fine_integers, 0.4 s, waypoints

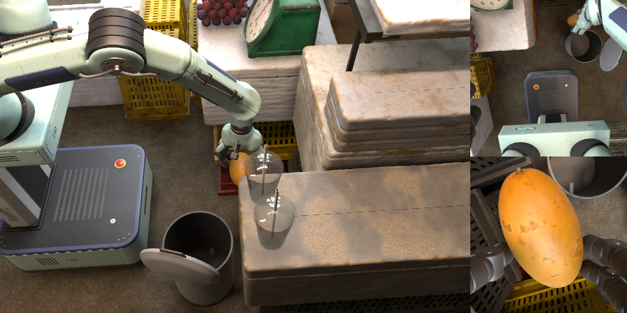R 671 -169 647, 0 3 -100, -92 39 1, 71, tips 0 -48 176, 15 44 178, -15 46 178. L 532 1 1267, 0 0 -100, 0 -100 0, 152, tips 0 92 177, 15 -91 178, -15 -91 178. Camera 632 -864 1649, 2 58 -81, 100 -6 -2
67102,-16861,64701,-17317,25998,307,7094,0,-4831,17639,1517,4434,17796,-1517,4592,17770,53246,109,126708,31416,-10,-1,15230,0,9205,17655,1517,-9062,17800,-1517,-9062,17801

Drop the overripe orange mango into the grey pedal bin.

60162,-21637,51983,-17711,26611,166,5645,0,-3045,17342,1517,2728,17483,-1517,3437,17645,53210,106,126717,31416,-11,1,15230,0,9205,17655,1517,-9062,17800,-1517,-9062,17801
